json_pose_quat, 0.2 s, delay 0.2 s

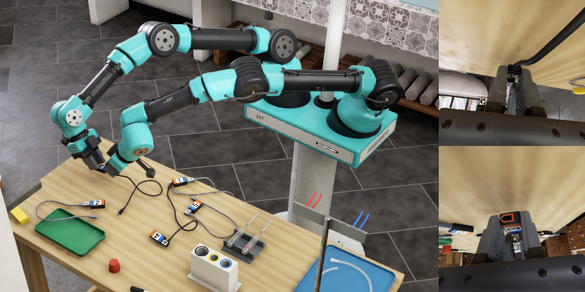R 733 -398 52, -11 49 -86, -98 -21 1, 24. L 722 -331 55, 12 -57 -82, 98 22 0, 15. Camera 1722 921 1362, -61 -50 -61, -63 77 0
{"right": {"position": [0.733, -0.398, 0.052], "rotation": [0.161, -0.751, 0.607, 0.205], "gripper": 0.024}, "left": {"position": [0.722, -0.331, 0.055], "rotation": [0.236, 0.595, 0.744, -0.191], "gripper": 0.015}}

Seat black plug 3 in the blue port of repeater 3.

{"right": {"gripper": 0.000}, "left": {"position": [0.721, -0.332, 0.055], "rotation": [0.239, 0.595, 0.743, -0.192], "gripper": 0.000}}
